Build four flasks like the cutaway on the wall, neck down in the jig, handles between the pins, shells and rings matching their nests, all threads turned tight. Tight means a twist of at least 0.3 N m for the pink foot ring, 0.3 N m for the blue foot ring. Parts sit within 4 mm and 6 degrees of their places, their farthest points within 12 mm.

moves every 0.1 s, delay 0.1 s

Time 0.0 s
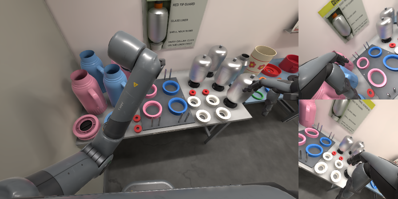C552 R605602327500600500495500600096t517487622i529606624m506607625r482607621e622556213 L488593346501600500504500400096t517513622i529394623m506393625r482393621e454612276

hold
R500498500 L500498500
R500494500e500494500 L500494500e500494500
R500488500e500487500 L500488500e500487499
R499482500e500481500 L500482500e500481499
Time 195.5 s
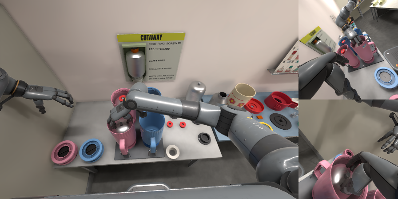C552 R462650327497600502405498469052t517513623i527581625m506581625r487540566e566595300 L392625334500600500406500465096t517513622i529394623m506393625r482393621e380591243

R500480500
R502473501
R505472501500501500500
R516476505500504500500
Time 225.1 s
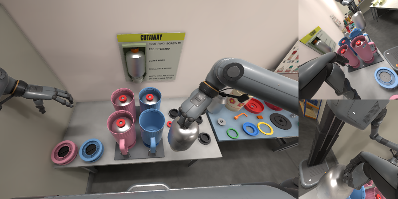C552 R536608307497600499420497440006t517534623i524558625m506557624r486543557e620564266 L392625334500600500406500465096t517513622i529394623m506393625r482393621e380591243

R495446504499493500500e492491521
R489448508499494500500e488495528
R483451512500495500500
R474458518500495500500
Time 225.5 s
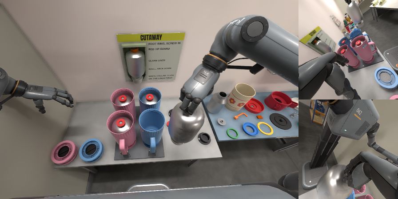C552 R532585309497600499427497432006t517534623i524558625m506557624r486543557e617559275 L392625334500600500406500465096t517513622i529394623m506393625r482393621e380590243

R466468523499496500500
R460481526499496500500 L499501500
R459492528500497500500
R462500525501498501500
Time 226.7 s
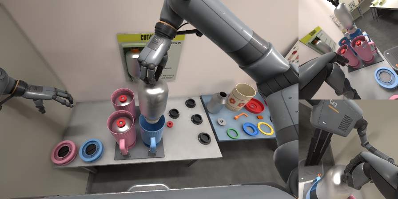C552 R502577330498600498434497425006t517534623i524558625m506557624r486543557e586561307 L392625334500600500406500465096t517513622i529394623m506393625r482393621e380590243

hold
R500498500
hold
hold
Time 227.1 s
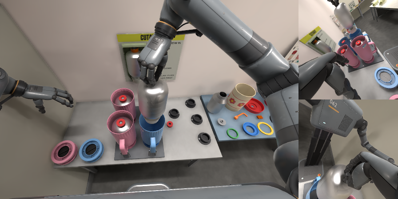C552 R502576330497600498434497425006t517534623i524558625m506557624r486543557e586561307 L392625334500600500407500465096t517513622i529394623m506393625r482393621e380590243

hold
hold
hold
R501499499
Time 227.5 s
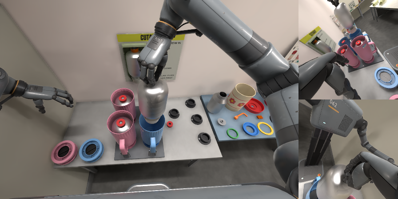C552 R502576330497600498434497425006t517534623i524558625m506557624r486543557e586561307 L392625334500600500406500465096t517513622i529394623m506393625r482393621e380590243

hold
hold
hold
hold
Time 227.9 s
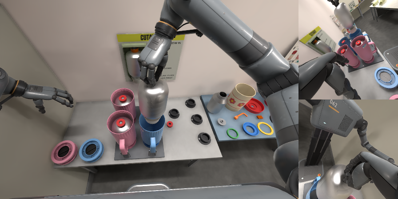C552 R502576330497600498434497425006t517534623i524558625m506557624r486543557e586561307 L392625334500600500407500465096t517513622i529394623m506393625r482393621e380590243

hold
hold
hold
hold
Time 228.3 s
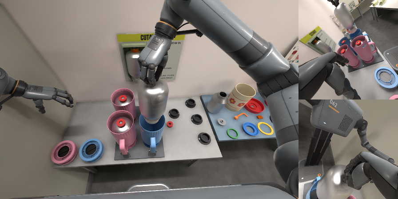C552 R503576330497600498434497425006t517534623i524558625m506557624r486543557e586561307 L392625334500600500406500465096t517513622i529394623m506393625r482393621e380590243

hold
hold
hold
hold
hold
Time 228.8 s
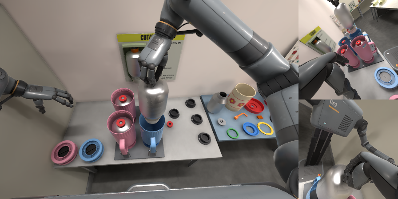C552 R502576330497600498434497425006t517534623i524558625m506557624r486543557e586561307 L392625334500600500406500465096t517513622i529394623m506393625r482393621e380590243

hold
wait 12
R500506498501500500500e504500498
R500515497e506504496
R500521497
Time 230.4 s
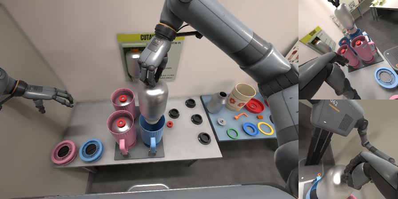C552 R502579330498600499434497425006t517534623i524558625m506557624r486543557e587561307 L392625334500600500407500465096t517513622i529394623m506393625r482393621e380590243

R500525499
R501534499
R500542500
R500547500
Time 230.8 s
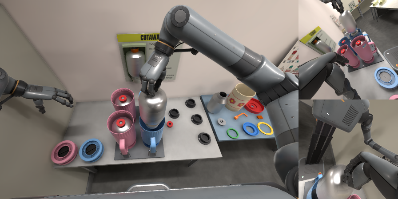C552 R503592329498600498434497425006t517534623i524558625m506557624r486543557e588567305 L392625334500600500406500465096t517513622i529394623m506393625r482393621e380590243

R500547500501500500500
R500547499e502517492
R500547499e501515493
R500547499e499516493
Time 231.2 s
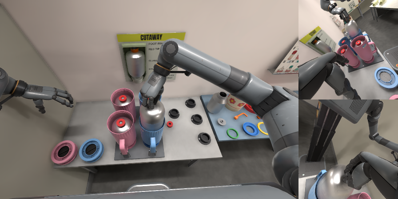C552 R502614330498600499434498425006t517534623i524558625m506557624r486543557e589575301 L392625334500600500407500465096t517513622i529394623m506393625r482393621e380590243

R500546500e497517493
R500543500e496516494
R501539499e496514495
R500530499
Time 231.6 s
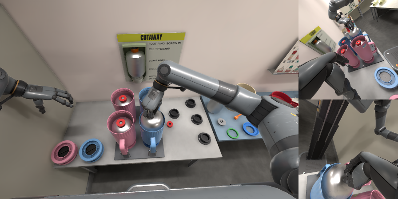C552 R502634330498600499434497425006t517534623i524558625m506557624r486543557e587583298 L392625334500600500407500465096t517513622i529394623m506393625r482393621e380590243

R500521499
R500515499
R500511500
R500505500
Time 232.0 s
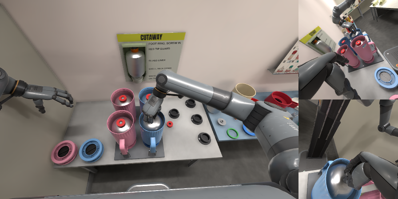C552 R502644330497600499434497425006t517534623i524558625m506557624r486543557e586587297 L392625334500600500406500465096t517513622i529394623m506393625r482393621e380590243

hold
hold
hold
R501506500
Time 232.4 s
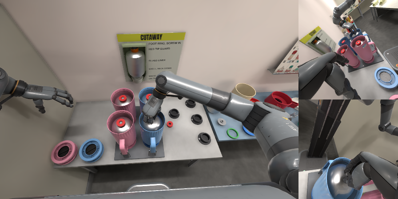C552 R502645330497600499434497425006t517534623i524558625m506557624r486543557e586587297 L392625334500600500406500465096t517513622i529394623m506393625r482393621e380590243

R500512500
R500510499
R500505499
hold
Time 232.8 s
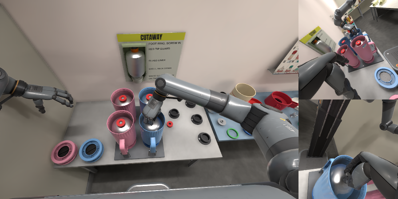C552 R502649330497600499434497425006t517534623i524558625m506557624r486543557e585589296 L392625334500600500407500465096t517513622i529394623m506393625r482393621e380590243

hold
hold
R500500500t502520493i499488496m500489495
Rt501509498i500495499m500495498
Rt500499500i500501500m500501500
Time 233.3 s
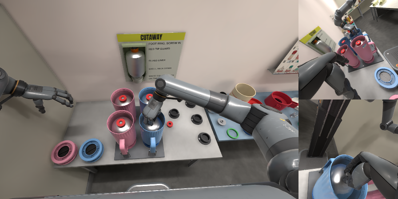C552 R502649330497600499434497425007t517534623i524558625m506557624r486543557e585589296 L392625334500600500406500465096t517513622i529394623m506393625r482393621e380590243

R500499500
Rt500499499i500502499m500502499
Rt500498500i500502500m500502500
Rt500496500i500505500m500505500
Rt500490500i501511500m500513500r500499505
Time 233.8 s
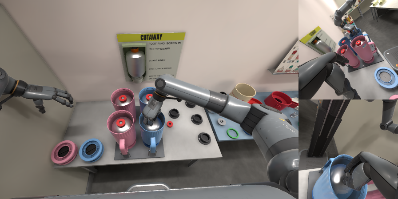C552 R502649330497600499434497425013t517531623i525561625m506560624r486543557e585589296 L392625334500600500407500465096t517513622i529394623m506393625r482393621e380590243

Rt500485501i501515500m500516500
Rt500483501i502516500m500517500r500499505
Rt500489500r500499505
Rm500506500r500499505
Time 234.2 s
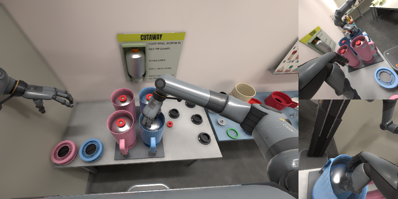C552 R502649330497600499434497425045t517516624i526577625m506577624r487541562e585589296 L392625334500600500406500465096t517513622i529394623m506393625r482393621e380590243

Rr500499504
hold
hold
R500492500
R500481500
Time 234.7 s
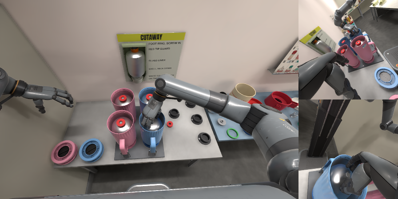C552 R502649330497600499434498425052t517513623i527581625m506581624r487540566e585589296 L392625334500600500406500465096t517513622i529394623m506393625r482393621e380590243

R501469501500502500500
R504463502500506500500
R512467509500509500500
R521476516499511499500
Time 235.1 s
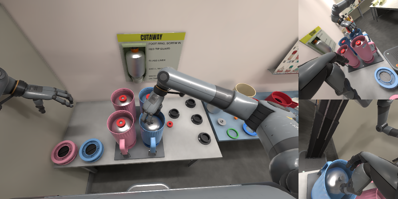C552 R503637331497600500431498428052t517513623i527581625m506581624r487540566e588585297 L392625334500600500407500465096t517513622i529394623m506393625r482393621e381590243

R530489524499514499500
R537500530500516500500e519491490
R539510532500517500500e516494490
R538518531500518500500e512498490
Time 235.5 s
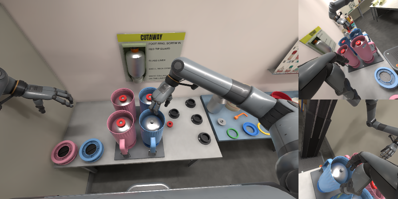C552 R515631340498600499417498444052t517513623i527581625m506581624r487540566e596581294 L392625334500600500406500465096t517513622i529394623m506393625r482393621e380590243

R534527526500517499500
R530535523500517499500
R523542518501517499500
R517547514501517499500
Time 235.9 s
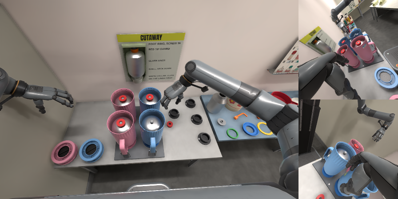C552 R530643352498600499406498467052t517513623i527581625m506581624r487540566e599582290 L392625334500600500407500465096t517513622i529394623m506393625r482393621e380591243

R512550510501517499500
R507551506501517500500
R504552503501518500500
R502553502501518499500e490519493
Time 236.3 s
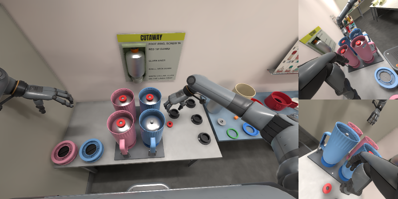C552 R536664357498600500400498493052t517513623i527581625m506581624r487540566e596590286 L392625334500600500407500465096t517513622i529394623m506393625r482393621e380591243

R500553500501517499500
R499552500501517500500
R499550499501516500500
R498545499501515499500
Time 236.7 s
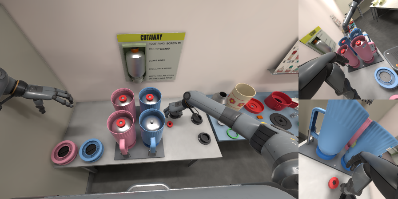C552 R537687358499600500402499519052t517513623i527581625m506581624r487540566e591599283 L392625334500600500407500465096t517513622i529394623m506393625r482393621e380590243

R498535499500512499500
R498523500501507500500
R498512500501504500500
hold
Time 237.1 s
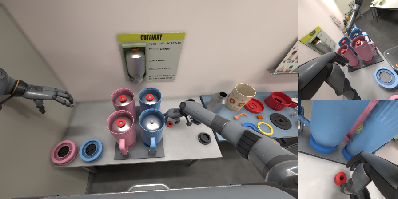C552 R537702358499600500407499536052t517513623i527581625m506581624r487540566e583605282 L392625334500600500406500465096t517513622i529394623m506393625r482393621e380590243

hold
R500500500
hold
hold
hold
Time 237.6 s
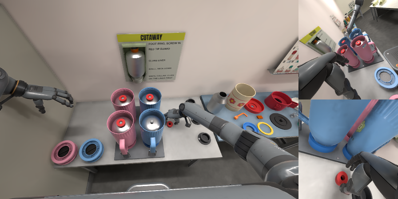C552 R536703358500600501407499537052t517513623i527581625m506581624r487540566e582605282 L392625334500600500407500465096t517513622i529394623m506393625r482393621e380590243

hold
hold
R500499501
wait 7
R500511500t500498500i500502500m500502500
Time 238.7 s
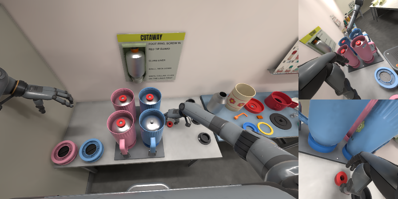C552 R536703359500600501407499537052t517513623i527581625m506581624r487540566e582605282 L392625334500600500407500465096t517513622i529394623m506393625r482393621e380590243

R500521500
R500522499i500502500
R500517500
R500510500
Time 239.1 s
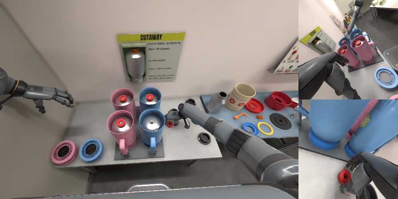C552 R536710358499600501407499537055t517511623i527582625m506583624r487540566e575607284 L392625334500600500406500465096t517513622i529394623m506393625r482393621e380590243

hold
hold
hold
hold
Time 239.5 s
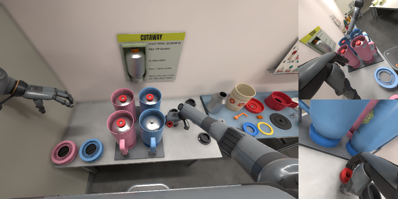C552 R536713359499600501407499537055t517511623i527583625m506583624r487540566e571607285 L392625334500600500406500465096t517513622i529394623m506393625r482393621e380590243

hold
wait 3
Rt500504500i500497500m500497500
Rt500506500i500495500m500495500
hold
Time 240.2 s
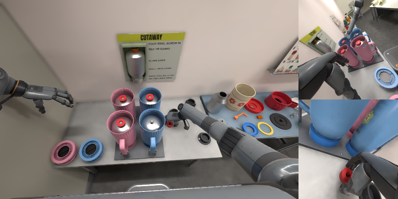C552 R536713359499600501407499537053t517512623i527582625m506582624r487540566e571607285 L392625334500600500407500465096t517513622i529394623m506393625r482393621e380590243

Rt500504500i500495500m500495500
Rt500504500i499495500m500495500
Ri499495500m500495500
Rt500503500i499494500m500495500
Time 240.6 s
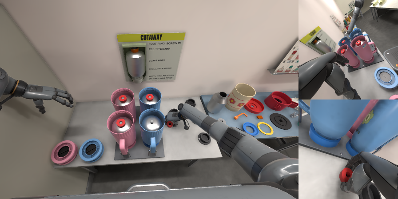C552 R536713359499600501407499537042t517517623i526575625m506575624r487540566e571607285 L392625334500600500406500465096t517513622i529394623m506393625r482393621e380590243

Rt500500501i500499500m500499500
Rt500507499i500497499m500498499r500500499
Rt501514498i500495499m500496499r500500497
R500498500500499500500t501517497i499493498m500494498
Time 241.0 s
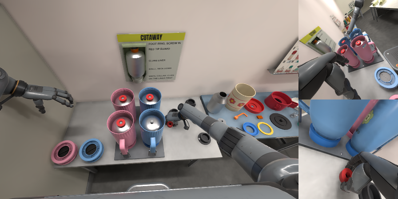C552 R536712359499600501407499537040t517518624i526574625m506574624r487540566e571607285 L392625334500600500406500465096t517513622i529394623m506393625r482393621e380590243

R500488500r500500497
R501475500500497500500t501516497i499490498m500492498r500500497e529493494
R501462499500493500500t502516497e535487496
R500453498499489500500r500500497e534483498
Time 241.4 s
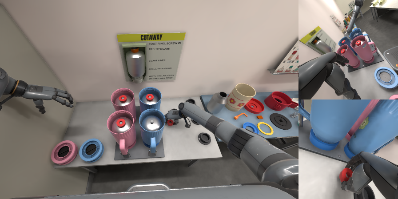C552 R536705359500600501406500534038t516519623i526574624m506573624r487540562e578606284 L392625334500600500406500465096t517513622i529394623m506393625r482393621e381591243

R500448499499487500500r500500497e531481500
R500446500500486500500e526479502
R500445500500486501500r500501497e522478504
R499445500499486501500
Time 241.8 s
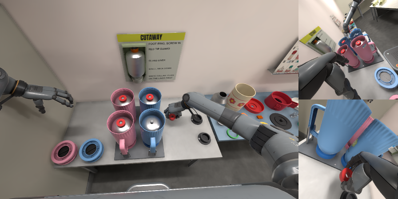C552 R537682358500600501401500515038t517519623i526573624m506573624r487540559e592598283 L392625334500600500406500465096t517513622i529394623m506393625r482393621e380591243

R498445500499486500500
R497445498499486500500i499491499r500501499
R494445496500487501500
R490446494500487501500
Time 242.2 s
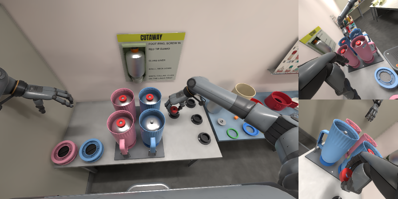C552 R536659357500600501400501494038t517519623i526573625m506573624r487542557e599589285 L392625334500600500406500465096t517513622i529394623m506393625r482393621e380590243

R484449489499486500500
R478454484499486500500e502483510
R471463478499486500500
R464473473499486500500
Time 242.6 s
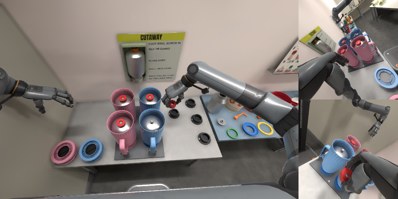C552 R528638351500600501403501474038t517519623i526573625m506573624r487542557e602581288 L392625334500600500406500465096t517513622i529394623m506393625r482393621e380590243

R459485469500486501500
R458495468500487501500
R460501469500488500500
R465505473499489500500
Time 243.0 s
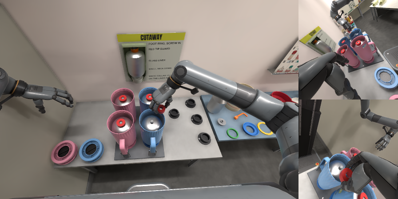C552 R511632338500600501411501455038t517519623i526573625m506573624r487542557e598581291 L392625334500600500406500465096t517513622i529394623m506393625r482393621e380590243

R477509482499491500500
R487510490500494501500
R495506496
hold
